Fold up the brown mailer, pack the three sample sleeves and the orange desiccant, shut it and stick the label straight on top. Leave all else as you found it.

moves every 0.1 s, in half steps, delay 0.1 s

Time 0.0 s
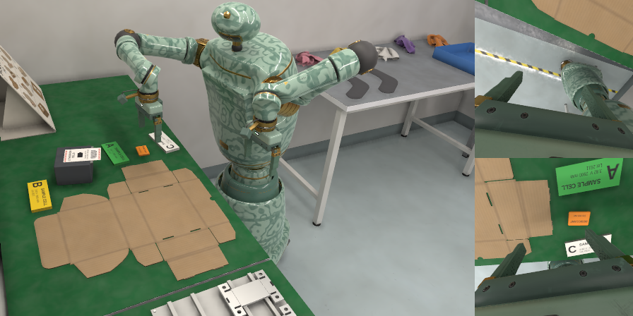C533 R433691578500600500441500581110e403634644 L526680526500600500440500580110e590599547

hold
R501496502 L501496502
R501488502e505480502 L501488502e500484504
R503476501e512464504 L503478501e498470505
R503466501e515456505 L503468501e499460503
R503460501e515452507 L503460501498500501500e500456504
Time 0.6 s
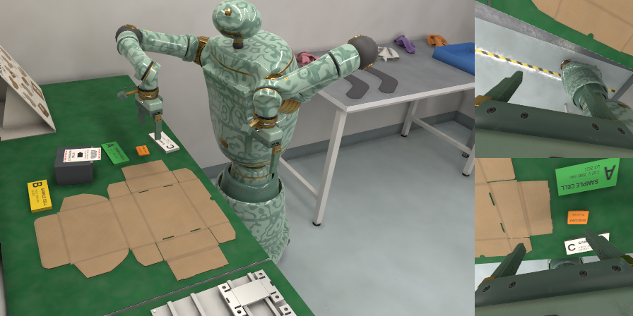C533 R433687579500600500441500581110e405630645 L526677526500600500440500580110e589595548

R501452502498500501500e518446508 L503452501e501452508
R501450502e518446508 L503452501e502452506
R501454502e517450506 L501454502e500454500
R500460500e517454505 L500458500e501458497
R500460500e516456503 L500460500e502458499
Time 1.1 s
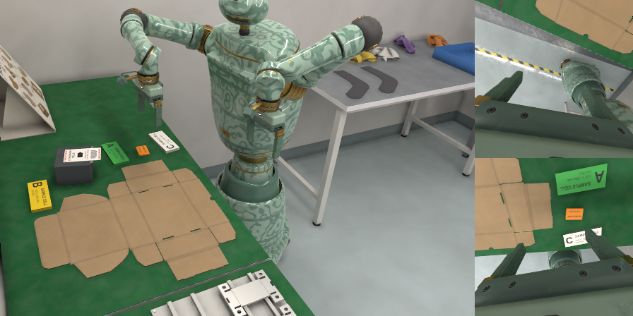C533 R433674579500600499441501581110e409615647 L526664526500600499440501580110e589583549

R501462502e514458503 L500462500e501460497
R501460502e514458503 L500460500e502460499
R500460500e514458503 L501462502e502460499
R500462500e513460501 L501462502e501460497
R500460500e513458501 L500460500e501460497
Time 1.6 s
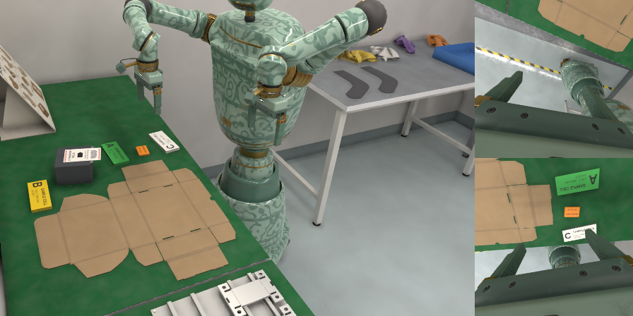C533 R433663579500600499441501581110e413603648 L526654526500600499440501580110e589571549

R501462502e513458501 L500460500e502460499
R501464502e513460501 L500462500e502460499
R500462500e513460501 L500462500e502460499
R500462500e513460501 L500462500e501462497
R500460500e513460501 L500460500e502460499
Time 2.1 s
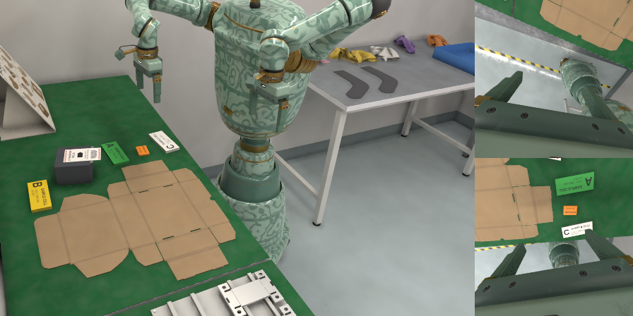C533 R433653579500600499441501581110e417592649 L526643526500600499440501580110e589560548

R501460502e513460500 L501460502e500460500
R501462502e511460500 L501462502e499460498
R500462500500500500500e513460500 L500462500e499460498
R500462500e513460500 L500460500e499460498
R500460500e511458500 L500458500e500460500
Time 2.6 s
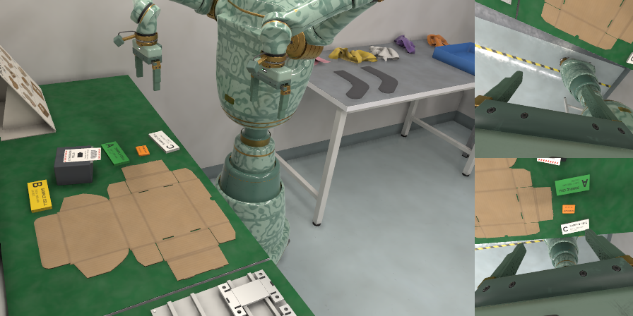C533 R433643579500600499441501581110e420580649 L526633526500600499440501580110e589549548

R500460500e511458500 L500460500e499460498
R501464502e511460500 L500464500e499462496
R500472500e508466499 L500472500e497464492
R500482500e506476498 L500482500e497474492
R500492500502500499500 L500490500500500500500
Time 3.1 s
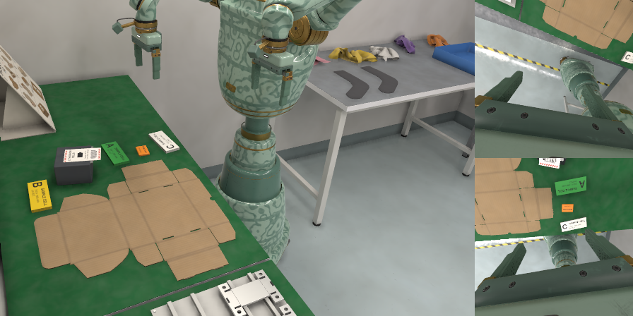C533 R433633578500600499441501581110e423569650 L526623526500600499440501580110e589538547

hold
L500498500
hold
hold
hold
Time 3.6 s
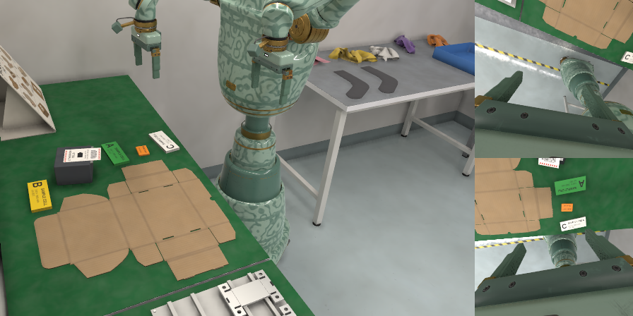C533 R433633578500600500441500581110e423568649 L526622526500600499440501580110e589537546

B500502500
B500507498
B500512497
B500518496
B499524494
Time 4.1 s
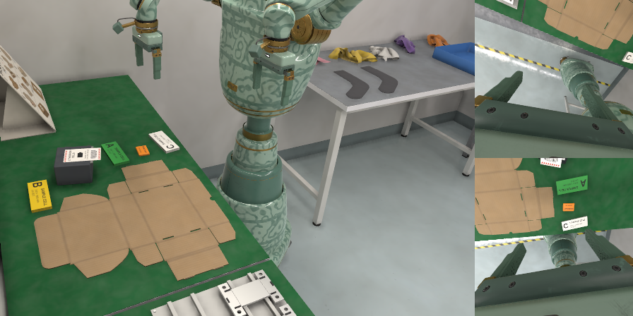C533 R435633576500600500442500581110e425568647 L527622523500600499441501581110e590537544

B499529493
B500534492
B500538491
B499542490
B499545489
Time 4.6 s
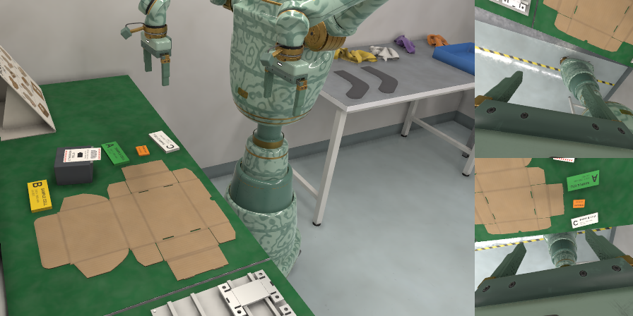C533 R444633564500600500444500583110e435568637 L534622508500600499443501582110e597537529

B500547489
B500549489
B499549488
B499549488
B499549489
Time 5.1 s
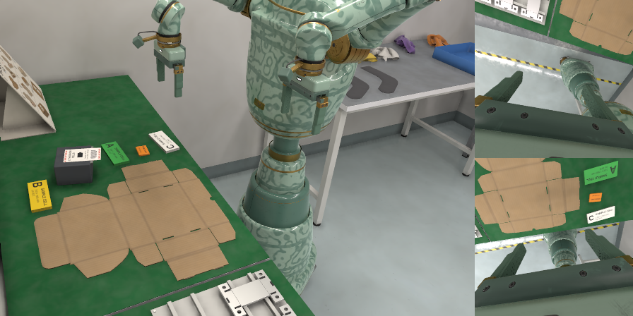C533 R456633547500600500448500585110e451568620 L544623487500600499447501585110e607537505

B500547489
B500544489
B499541490
B499538491
R500498504 B500534492
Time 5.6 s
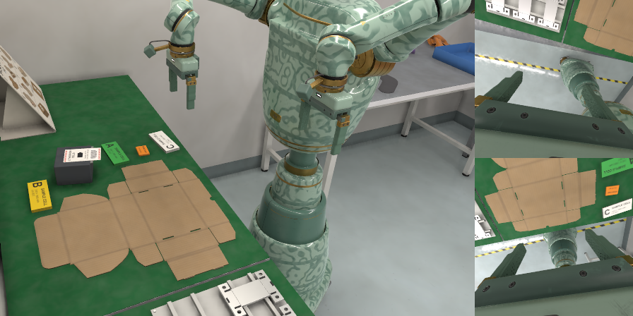C533 R467633530500600500451500587110e465568603 L552623466500600499451501587110e617537482

B500529493
B499524495
B499518496
B500512497
B500506499
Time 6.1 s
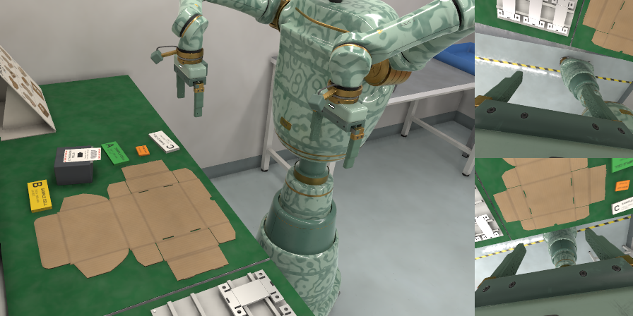C533 R472632521500600500453500588110e473568593 L557623455500600499453500588110e622537468

hold
hold
hold
hold
hold
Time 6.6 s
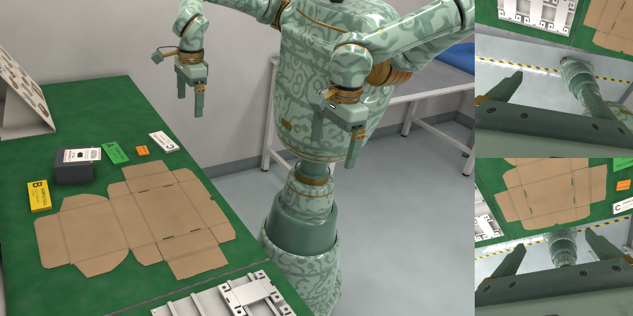C533 R473632520500600500453500588110e473568592 L557622455500600499453501588110e622537466

hold
hold
E497500
E480502
E450504
E416508
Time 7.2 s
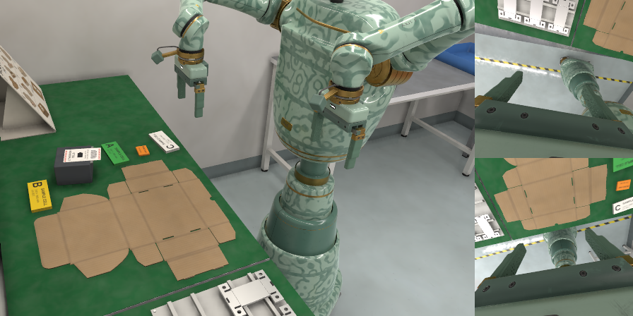C533 R473632520500600500453500588110e473568592 L557622455500600499453501588110e622537466

E389510
E375511
E378511
E397509
E430506
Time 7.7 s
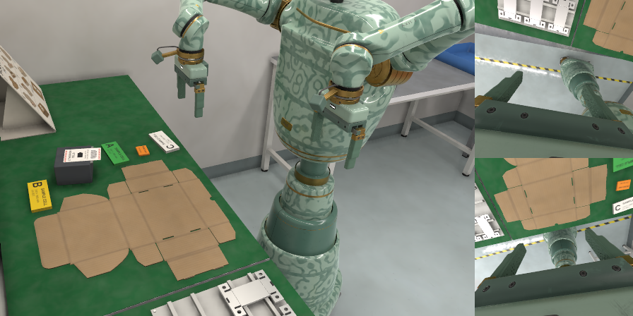C533 R473632520500600500453500588110e473568592 L557622455500600499453501588110e622537466

hold
hold
hold
hold
hold
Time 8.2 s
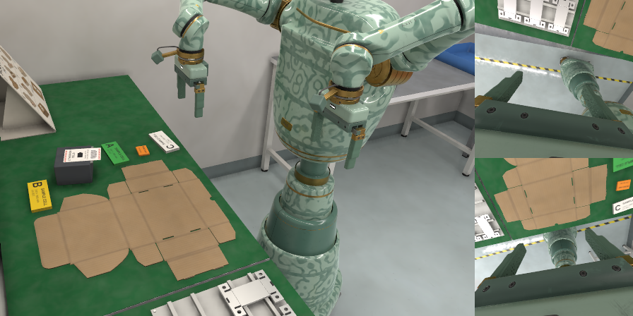C533 R473632520500600500453500588110e473568592 L557622455500600499453501588110e622537466

hold
R500502502499504498460 L496506499501502504460
R497512503494522484460 L469536492510508525460
R497522503489540468460 L441568487521516547460
R493528504489550462460 L425584487522518553460
R491528504489552462460 L416588491518516554460
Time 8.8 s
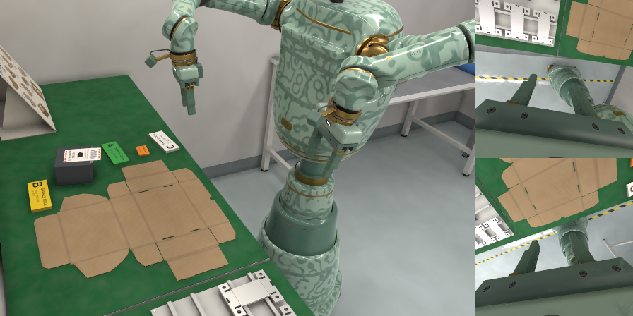C533 R472636521516599493474511596040e470573595 L548633453477597511462481590047e627550457

R490524508489552460471 L414586497512512550468
R489524510491550461500 L414584499509508548500
R486524507493550461500 L413584495505502545500
R484524504496552460500 L414584491502496540500
R484522506496552460500 L412582490499492531500
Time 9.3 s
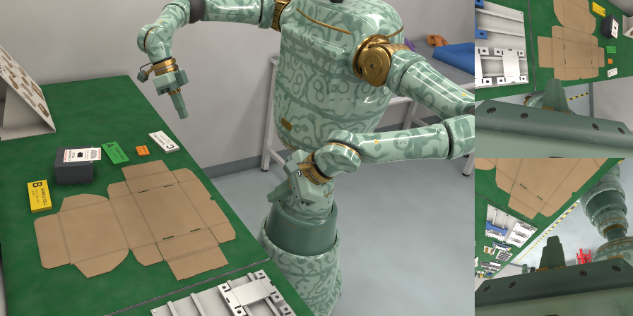C533 R468643522542586471529518594000e464589607 L525656450440576523482459590000e629595445

R484522508496550460500 L409580492495490521500
R482522508498550458500 L409578494491490512500
R480522505498550458500 L409578494489490503500
R479522503498548458500 L407576491488488497500
R476522504500548457500 L407574491487488493500
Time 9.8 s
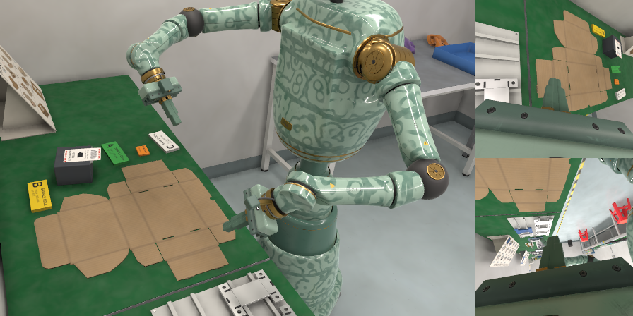C533 R463649524552566445573499568000e464604618 L500679448429569514480461590000e613633452

R476522504500548457500 L407574493484488488500
R474524506500548457500 L407574493482486483500
R472524505500548457500 L407574493479482478500
R472524505501546455500 L411572494475482475500
R470524505501546455500 L420564499472482470500
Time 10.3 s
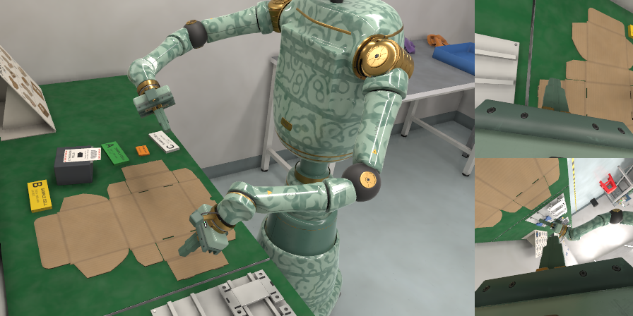C533 R455656525545545423588463530000e467616628 L474700446440580495464479591000e581646463

R468524504501546455500 L434552502472482470500
R468524506501546455500 L462540503480488483500
R468526506499546454500 L489534501
R470526505499544454500 L503530497
R468526506499544452500 L503522497498500500500
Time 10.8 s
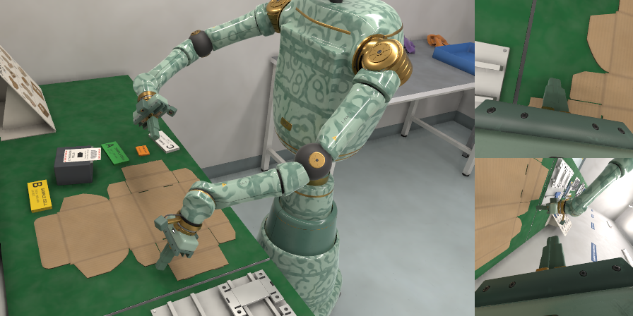C533 R446664527524530408568427494000e472626634 L463714447455587477454500589000e554643477

R463528507499544452500e515522516 L500514498
R463530509497544454500e516520512 L500510500
R465530510497544454500e518524511 L502510500
R465530510498544452500 L502508500
R463532507496544451500 L502506500
